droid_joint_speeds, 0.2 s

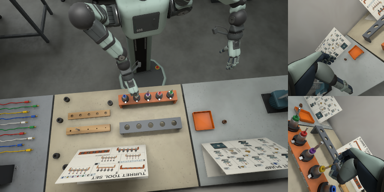R joints 142 15 24 136 24 31 -3, 442 -137 193, 7 2 -100, 99 15 7, 0, tips 15 30 90, 16 44 92, 6 37 57, -9 35 50. L joints 156 -14 -59 124 -56 -11 -15, 430 345 354, 0 0 -100, -100 0 0, 81, tips 13 10 103, 18 -89 104, 3 -89 105, -11 -90 102. Torso joints 760. Base. Camera 785 -162 1087, -33 7 -94, 23 97 0

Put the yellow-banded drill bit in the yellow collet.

[-0.10, -0.03, -0.01, -0.01, -0.02, 0.10, 0.00, 1.00, 0.000, 0.000, 0.000, 0.000, 0.000, 0.000, 0.000, 0.000, 0.000, 0.000, 0.000, 0.000, 0.00, 0.00, 0.00, 0.00, 0.00, 0.00, 0.00, 0.00, 0.000, 0.000, 0.000, 0.000, 0.000, 0.000, 0.000, 0.000, 0.000, 0.000, 0.000, 0.000, 0.000, 0.000, 0.000, 0.00]
